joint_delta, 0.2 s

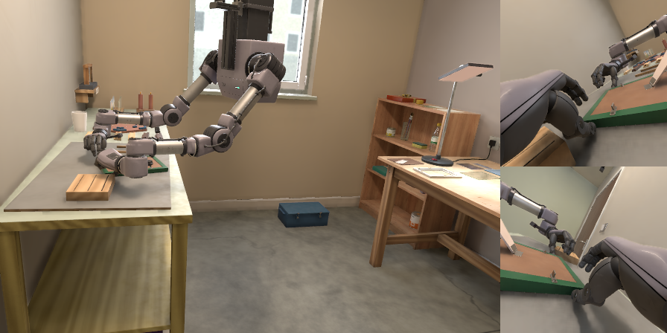R joints 34 9 59 87 -75 -73, 622 -109 45, 14 70 -70, 40 61 68, 45, tips 14 15 124, 23 74 126, 5 75 125, -11 40 66, -27 38 60. L joints 35 4 57 83 -74 -73, 624 60 44, 11 -70 -70, -37 63 -68, 44, tips 14 -16 124, 23 -75 125, 5 -74 125, -11 -40 66, -27 -38 60. Torso joints 543. Base. Camera 907 1458 496, -53 -80 -29, -85 53 8

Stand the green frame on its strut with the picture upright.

R499493496501504496485t502507500i500500500m500500500r500500500l500499499 L499492494501505494486t501496500i500500500m500500500r500500500l500500500 T499 B500500500
